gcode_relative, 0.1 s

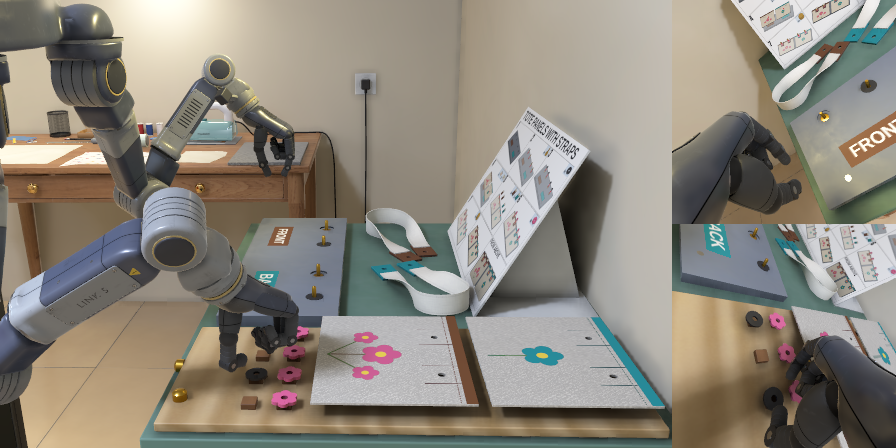R 428 -234 40, 0 0 -100, 65 76 0, 19, tips 17 23 106, 17 71 108, 7 44 74, -10 41 66, -22 39 60. L 372 441 128, 1 0 -100, -100 0 -1, 10, tips 16 -29 125, 15 -64 126, 7 -44 74, -10 -41 66, -22 -39 60. Base. Camera 567 -1020 473, -5 95 -30, 100 4 -1

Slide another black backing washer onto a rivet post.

T1 G91 G1 X-0.4 Y-0.3 Z-2.7
